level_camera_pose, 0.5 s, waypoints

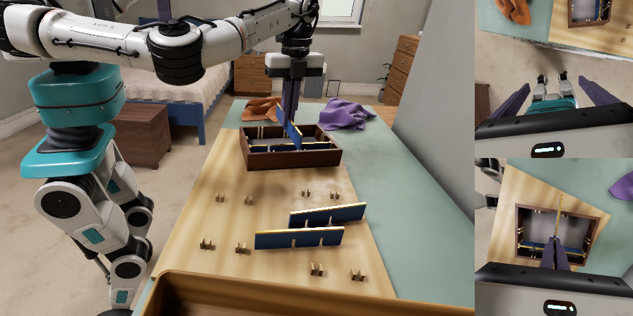R 133 267 651, 0 100 0, 99 0 12, 4. L -185 102 778, 0 100 0, 18 0 -98, 128. Base. Camera 373, 0 50 86, 100 0 0
R533567413500600500599500512004 L454525444500600500518500402128 B500500500

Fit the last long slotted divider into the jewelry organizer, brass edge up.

R534567414500600500572500431000
